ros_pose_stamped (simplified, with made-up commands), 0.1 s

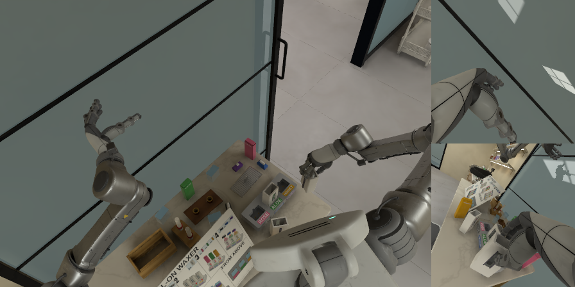R 488 -366 190, 5 28 -96, 18 94 29, 35, tips 14 24 134, 26 75 136, 7 76 135, -11 47 60. L 663 222 729, 71 -70 -9, -70 -71 -2, 104, tips 9 10 133, 25 -112 135, 7 -113 135, -11 -113 131. Base. Camera -34 181 1438, 55 -18 -82, -41 -91 -8
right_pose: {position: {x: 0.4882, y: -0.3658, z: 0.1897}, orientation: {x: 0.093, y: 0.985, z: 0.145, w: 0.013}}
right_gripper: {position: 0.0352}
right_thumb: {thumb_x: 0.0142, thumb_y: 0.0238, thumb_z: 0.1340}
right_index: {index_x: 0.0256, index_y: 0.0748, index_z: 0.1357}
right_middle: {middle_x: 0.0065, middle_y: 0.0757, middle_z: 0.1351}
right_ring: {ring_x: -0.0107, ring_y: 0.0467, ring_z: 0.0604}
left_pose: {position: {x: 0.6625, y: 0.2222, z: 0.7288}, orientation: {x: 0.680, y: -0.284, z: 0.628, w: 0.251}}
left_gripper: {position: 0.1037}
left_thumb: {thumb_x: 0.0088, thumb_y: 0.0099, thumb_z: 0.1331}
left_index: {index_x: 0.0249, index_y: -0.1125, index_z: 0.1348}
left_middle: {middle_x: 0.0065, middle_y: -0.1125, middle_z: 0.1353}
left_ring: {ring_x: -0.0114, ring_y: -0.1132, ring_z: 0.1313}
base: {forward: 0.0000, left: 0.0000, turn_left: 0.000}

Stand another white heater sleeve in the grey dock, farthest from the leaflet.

right_pose: {position: {x: 0.5085, y: -0.3645, z: 0.1986}, orientation: {x: 0.179, y: 0.973, z: 0.144, w: 0.027}}
right_gripper: {position: 0.0202}
right_thumb: {thumb_x: 0.0147, thumb_y: 0.0389, thumb_z: 0.1310}
right_index: {index_x: 0.0245, index_y: 0.0673, index_z: 0.1342}
right_middle: {middle_x: 0.0066, middle_y: 0.0697, middle_z: 0.1332}
right_ring: {ring_x: -0.0107, ring_y: 0.0462, ring_z: 0.0603}
left_pose: {position: {x: 0.6625, y: 0.2224, z: 0.7288}, orientation: {x: 0.679, y: -0.284, z: 0.628, w: 0.251}}
